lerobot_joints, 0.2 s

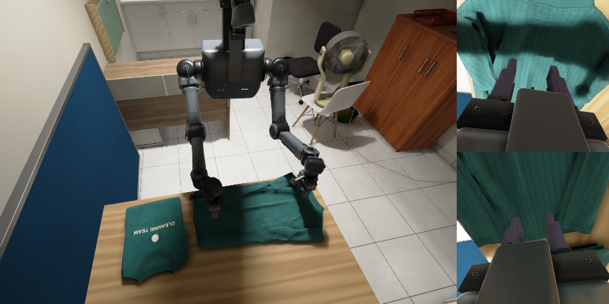R joints 51 -6 1 46 -36 -98 -56, 666 -146 863, 1 0 -100, 99 11 1, 38. L joints 35 -1 15 77 -24 -112 107, 598 304 877, 0 0 -100, 99 11 0, 50. Torso joints 404. Base. Camera 1157 -129 1838, -66 6 -75, 9 100 1
{"right_j1.pos": 50.9, "right_j2.pos": -5.7, "right_j3.pos": 1.2, "right_j4.pos": 45.8, "right_j5.pos": -36.5, "right_j6.pos": -97.9, "right_j7.pos": -56.4, "right_grip.pos": 40, "left_j1.pos": 34.9, "left_j2.pos": -0.6, "left_j3.pos": 14.6, "left_j4.pos": 76.9, "left_j5.pos": -24.1, "left_j6.pos": -112.4, "left_j7.pos": 106.9, "left_grip.pos": 53, "t1.pos": 404.0, "forward.pos": 0.0, "left.pos": 0.0, "turn_left.pos": 0.0}

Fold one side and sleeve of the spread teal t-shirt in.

{"right_j1.pos": 50.8, "right_j2.pos": -5.7, "right_j3.pos": 1.3, "right_j4.pos": 45.9, "right_j5.pos": -36.4, "right_j6.pos": -97.9, "right_j7.pos": -56.4, "right_grip.pos": 44, "left_j1.pos": 34.9, "left_j2.pos": -0.6, "left_j3.pos": 14.6, "left_j4.pos": 76.8, "left_j5.pos": -24.0, "left_j6.pos": -112.5, "left_j7.pos": 106.8, "left_grip.pos": 53, "t1.pos": 404.0, "forward.pos": 0.0, "left.pos": 0.1, "turn_left.pos": 0.0}
